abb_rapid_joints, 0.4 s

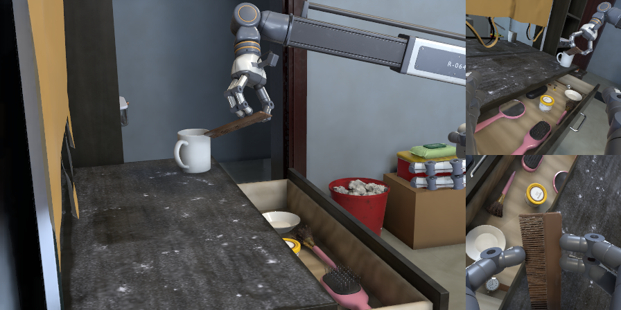R joints 11 103 253 34 -102 -40, 716 -167 280, 9 54 -84, 79 47 39, 33, tips 0 -27 130, 12 24 131, -12 24 131. L joints 44 89 77 86 -96 8, 558 319 305, 60 -79 -7, -78 -61 18, 126, tips 0 75 145, 12 -74 147, -12 -74 147. Torso joints 457. Camera 1069 1127 552, -22 -94 -25, -97 24 -3
T_ROB_R: MoveAbsJ [11.4,103.0,253.0,34.1,-101.8,-39.7], vmax, fine, tool0;
T_ROB_R: g_MoveTo 33.0;
T_ROB_R: Set_thumb [0.0,-26.5,129.8];
T_ROB_R: Set_index [11.5,23.5,130.9];
T_ROB_R: Set_middle [-11.5,23.5,130.8];
T_ROB_L: MoveAbsJ [43.6,88.7,76.5,85.9,-96.2,8.4], vmax, fine, tool0;
T_ROB_L: g_MoveTo 126.1;
T_ROB_L: Set_thumb [0.0,75.2,145.4];
T_ROB_L: Set_index [11.5,-74.1,146.5];
T_ROB_L: Set_middle [-11.5,-74.1,146.5];
Set_torso [457.1];

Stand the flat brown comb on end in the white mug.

T_ROB_R: MoveAbsJ [24.4,102.1,249.1,60.6,-94.9,-17.1], vmax, fine, tool0;
T_ROB_R: g_MoveTo 18.2;
T_ROB_R: Set_thumb [0.0,-17.9,126.2];
T_ROB_R: Set_index [11.5,17.1,128.1];
T_ROB_R: Set_middle [-11.5,17.2,128.0];
